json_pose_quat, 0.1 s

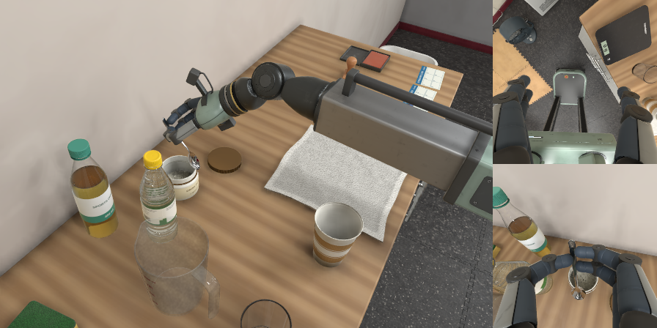R 555 -790 180, 68 -43 -60, -56 -83 -4, 2, tips 0 -11 130, 12 8 130, -12 8 130. L 541 -53 325, 0 0 -100, 0 -100 0, 126, tips 0 75 145, 12 -74 147, -12 -74 147. Camera 669 -140 712, -29 -66 -69, -93 36 5
{"right": {"position": [0.555, -0.790, 0.180], "rotation": [0.116, 0.851, -0.272, 0.435], "gripper": 0.002, "thumb": [0.000, -0.011, 0.130], "index": [0.012, 0.008, 0.130], "middle": [-0.012, 0.008, 0.130]}, "left": {"position": [0.541, -0.053, 0.325], "rotation": [0.001, -1.000, 0.000, 0.000], "gripper": 0.126, "thumb": [0.000, 0.075, 0.145], "index": [0.012, -0.074, 0.147], "middle": [-0.012, -0.074, 0.147]}}

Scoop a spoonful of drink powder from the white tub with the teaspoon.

{"right": {"position": [0.571, -0.821, 0.181], "rotation": [0.148, 0.811, -0.296, 0.482], "gripper": 0.000, "thumb": [0.000, -0.008, 0.128], "index": [0.012, 0.006, 0.130], "middle": [-0.012, 0.007, 0.129]}}
